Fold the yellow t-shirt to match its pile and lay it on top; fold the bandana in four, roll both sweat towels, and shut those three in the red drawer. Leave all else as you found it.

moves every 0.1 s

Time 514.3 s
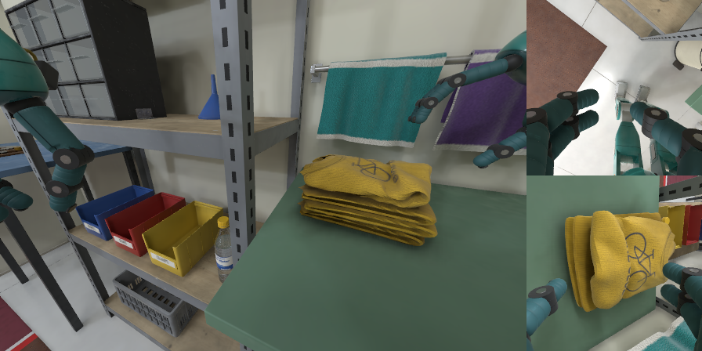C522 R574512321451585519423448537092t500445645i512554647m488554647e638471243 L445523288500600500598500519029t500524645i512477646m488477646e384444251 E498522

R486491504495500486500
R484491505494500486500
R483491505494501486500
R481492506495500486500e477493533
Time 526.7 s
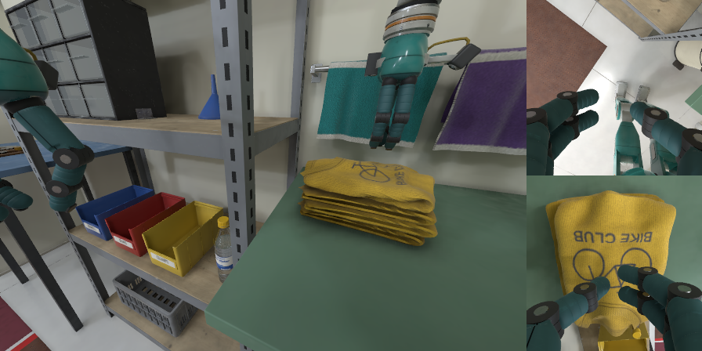C522 R554517332500600499456500410006t500488645i512511646m488511646e606469280 L445523288500600500598500519029t500524645i512477646m488477646e384444251 E498522

R483508509t500504499i500497499m500497499
R483507509t500499500i500501500m500501500
R489505505t500500501i500501500m500500501
Rt500499501i500501501m500501501
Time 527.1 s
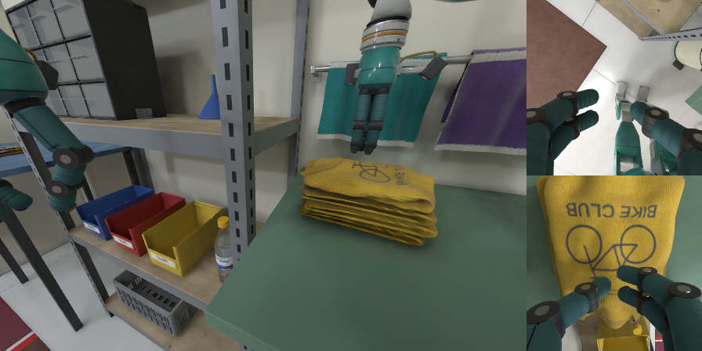C522 R549519335500600499456500410006t500488645i512511646m488511647e601471283 L445523288500600500598500519029t500524645i512477646m488477646e384444251 E498522

hold
hold
Ri500499500
hold
R500504500
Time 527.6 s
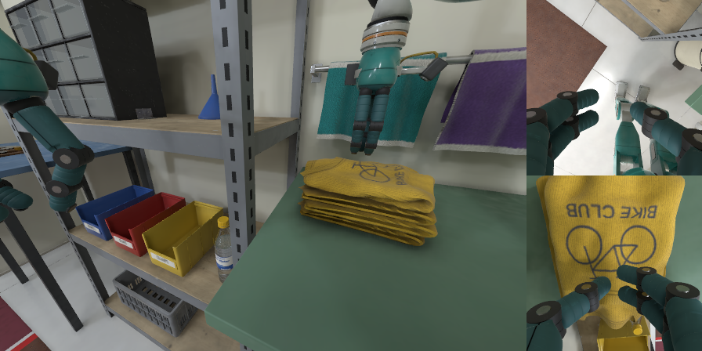C522 R549520335500600500456500410006t500488646i512511647m488511647e601471283 L445523288500600500598500519029t500524645i512477646m488477646e384444251 E498522

R499512500
R499518501
R499520501
R499520500
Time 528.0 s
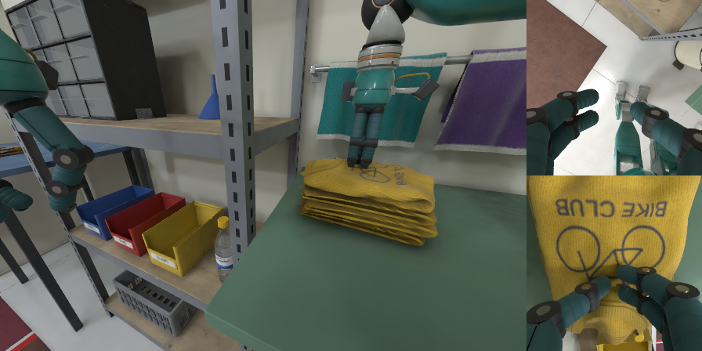C522 R549527335500600499456500410006t500488646i512510647m488511647e601474283 L445523288500600500598500519029t500524645i512477646m488477646e384444251 E498522

R498520500
R498515500
R500507500
R500502500
hold
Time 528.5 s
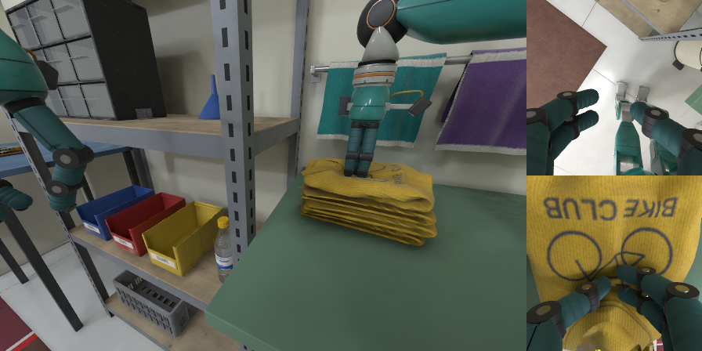C522 R548532335500600500456500410005t500488646i512510647m488510647e600477283 L445523288500600500598500519029t500524645i512477646m488477646e384444251 E498522

hold
Rm500501500
Rt500491500i500509500m500509500
Rt500485499i500516499m500516499
Rt500484499i500517499m500517500
Rt500487500i500514499m500515500
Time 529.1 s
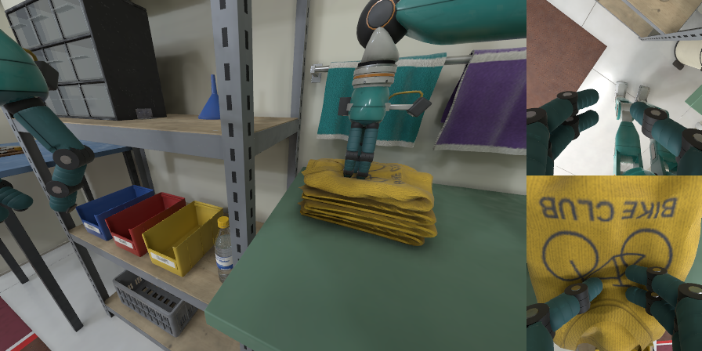C522 R548532335500600500456500410026t500478644i512521646m488521645e600477283 L445523288500600500598500519029t500524645i512477646m488477646e384444251 E498522

Rt500490501i500510500
Rt500500501i500500501m500500501
Rt500510498i500491499m500490499
Rt500518495i500484497m500484497
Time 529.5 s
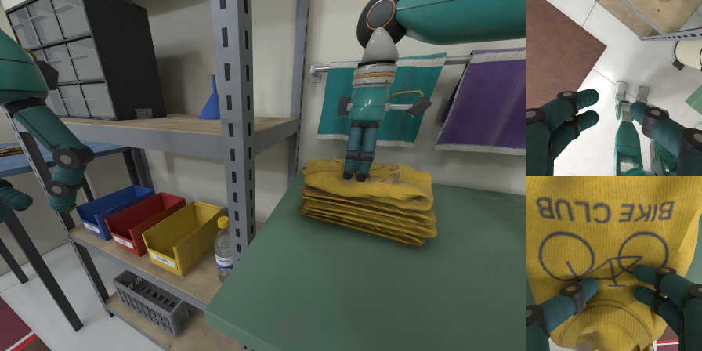C522 R548532335500600500456500410030t500477644i512524645m488524646e600477283 L445523288500600500598500519029t500524645i512477646m488477646e384444251 E498522

Rt500519493i500483496m500483495
Rt500511497i500489498m500489498
Rt500502501i500497500m500496500
Rt500497504i500501502m500500502
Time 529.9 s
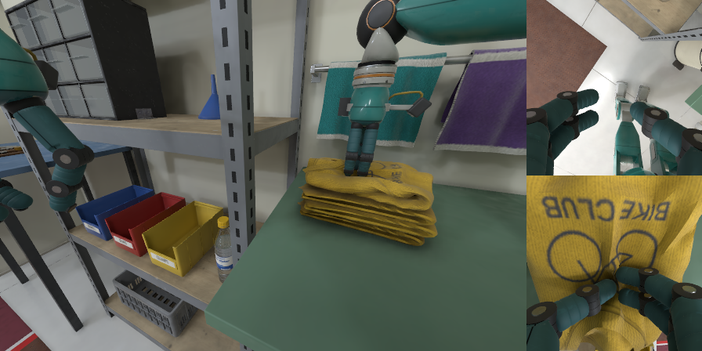C522 R548532335500600500456500410001t500492640i512510643m488510643e600477283 L445523288500600500598500519029t500524645i512477646m488477646e384444251 E498522

Rt500495503i500502502m500502502
Rt500496503i500502502m500502502
Rt500496502
Ri500502501m500502501
hold
Rt500498501i500502501m500502501
Rt500497501
hold
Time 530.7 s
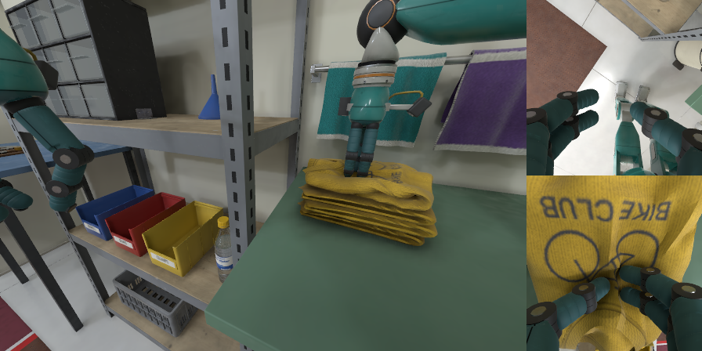C522 R548532335500600500456500410010t500486644i512513646m488513646e600477283 L445523288500600500598500519029t500524645i512477646m488477646e384444251 E498522

hold
Rt500498501m500502501
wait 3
R500491501t500501500m500500501
R500482501t500507498i500495499m500495499
R500477501t500514494i500489496m500489496
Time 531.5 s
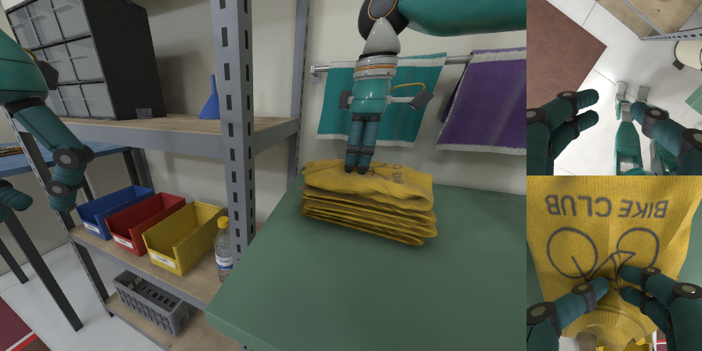C522 R548528336500600500456500410008t500487644i512513646m488513646e600475283 L445523288500600500598500519029t500524645i512477646m488477646e384444251 E498522

R498479501t500519491i500485494m500485493
R493483504t500513494i500489496m500489495
R488488506t500491506i500506504m500506504
R484493509t500494503i500504502m500503502
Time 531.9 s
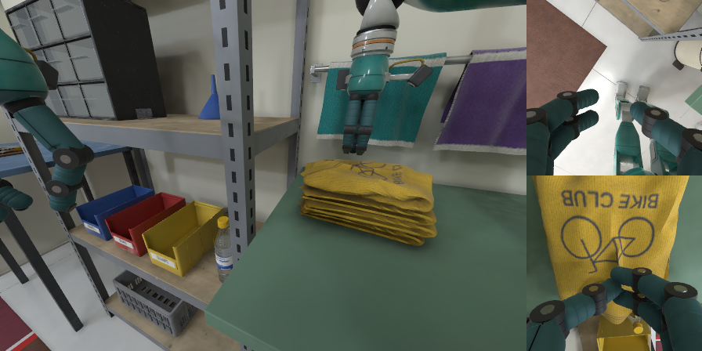C522 R545521337500600500456500410000t500497641i512505644m488506644e597472285 L445523288500600500598500519029t500524645i512477646m488477646e384444251 E498522

R481497510t500491504i500505503m500505503
R481499510
R482499510t500497502i500502501
R489500506
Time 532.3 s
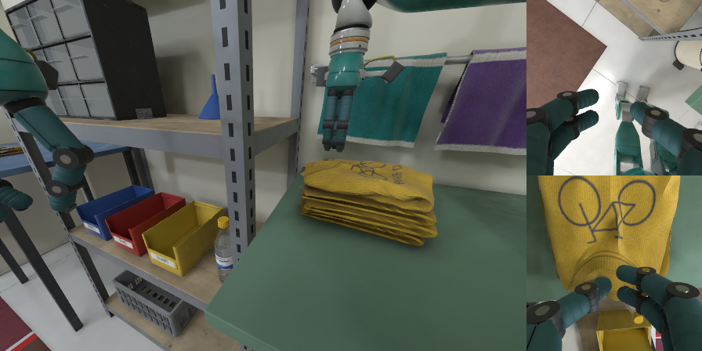C522 R537520341500600499456499410005t500488645i512510647m488510647e588471288 L445523288500600500598500519029t500524645i512477646m488477646e384444251 E498522

R496501502
hold
hold
hold
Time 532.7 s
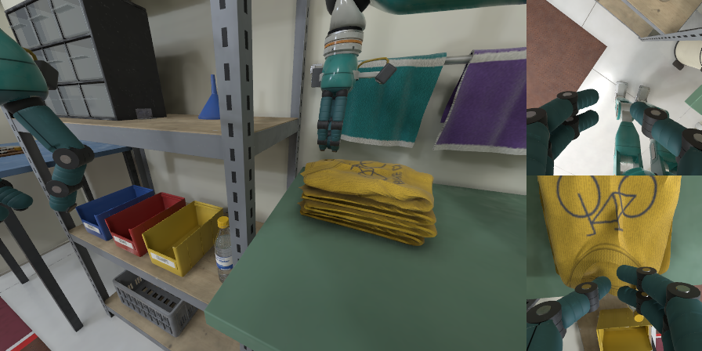C522 R536520342500600500456500410005t500488646i512511647m488510647e587471289 L445523288500600500598500519029t500524645i512477646m488477646e384444251 E498522

hold
R506500496t500497500i500503500m500503500
R511501492t500489500i500511500m500512500
R514501491t500487500i500513500m500514500
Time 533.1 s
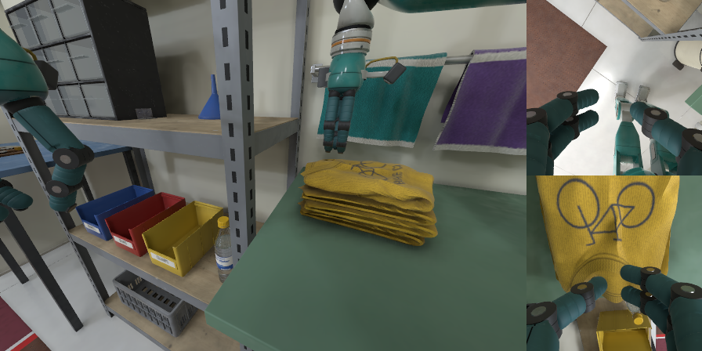C522 R539520340500600500456500410018t500482646i512516647m488517647e590472288 L445523288500600500598500519029t500524645i512477646m488477646e384444251 E498522

R514502491
R514501491i500506500
R512501491m500502500
R507501494
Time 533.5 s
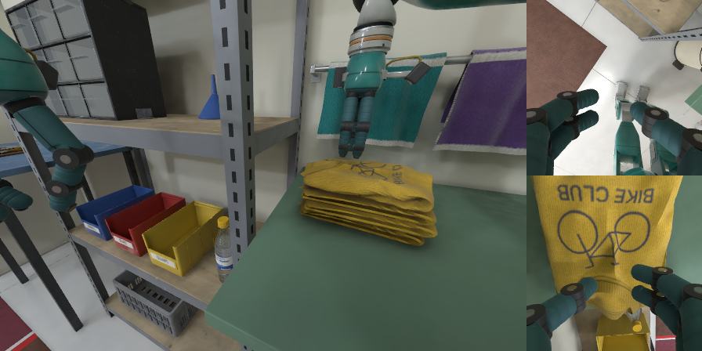C522 R545521336500600500456500410032t500475646i512524647m488524647e597472285 L445523288500600500598500519029t500524645i512477646m488477646e384444251 E498522

hold
hold
R500509500
R501518500
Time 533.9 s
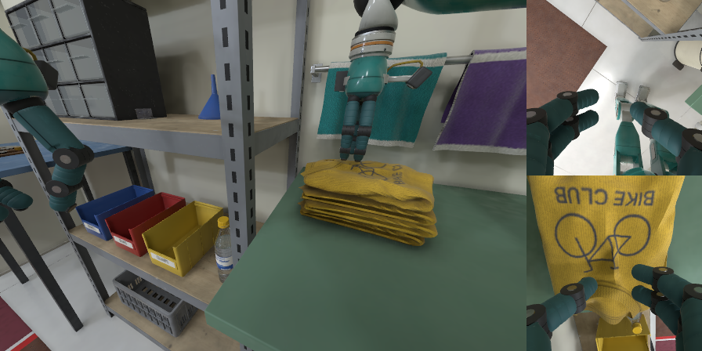C522 R545523336500600500456500410033t500475646i512525647m488524647e598473284 L445523288500600500598500519029t500524645i512477646m488477646e384444251 E498522

R501523500
R501520500
R501512500
hold
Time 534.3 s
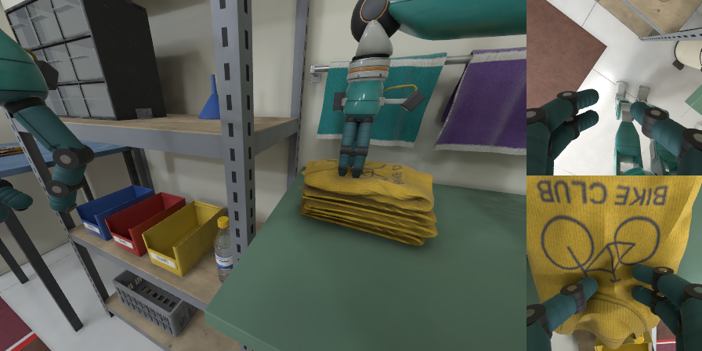C522 R545530336500600500456500410033t500475646i512525647m488524647e598477284 L445523288500600500598500519029t500524645i512477646m488477646e384444251 E498522

hold
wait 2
Rt500496500i500503500m500504500
Rt500488500i500512500m500512500
Rt500487500i500512500m500513500
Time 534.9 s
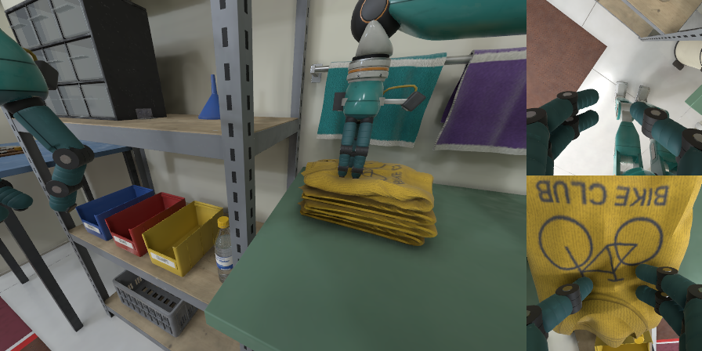C522 R545530336500600500456500410046t500468646i512531647m488531647e598477284 L445523288500600500598500519029t500524645i512477646m488477646e384444251 E498522

Rm500509500
Ri500505500
hold
Rt500498500
hold
hold
Rt500498500
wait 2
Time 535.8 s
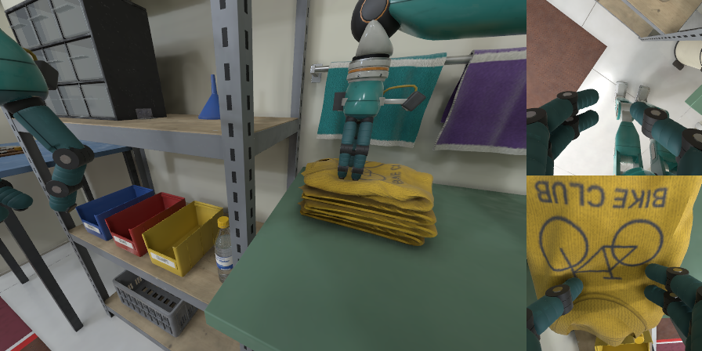C522 R546530336500600500456500410060t500460646i512537647m488537647e598477284 L445523288500600500598500519029t500524645i512477646m488477646e384444251 E498522

hold
hold
R500488499
R501475499
R504470498t500501500
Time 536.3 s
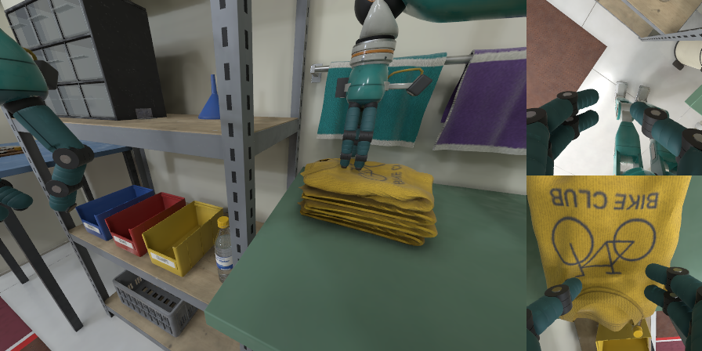C522 R546523336500600500456500410060t500460646i512538647m488537647e598475284 L445523288500600500598500519029t500524645i512477646m488477646e384444251 E498522

R508473496
R515478492
R521484489
R524488487
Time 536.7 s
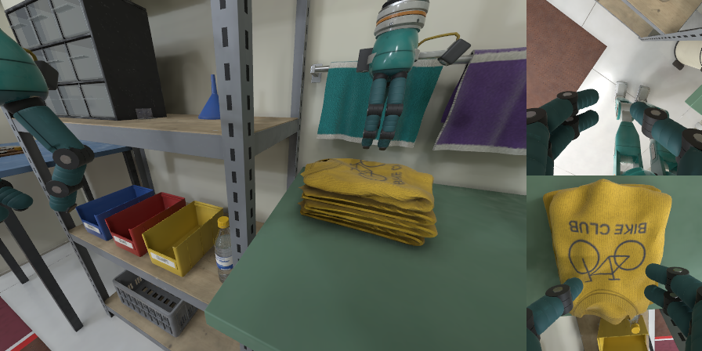C522 R553514332500600500456500410060t500461646i512538647m488537647e604470281 L445523288500600500598500519029t500524645i512477646m488477646e384444251 E498522

R525489487e522491485
R526491486
R526491486
R525492486
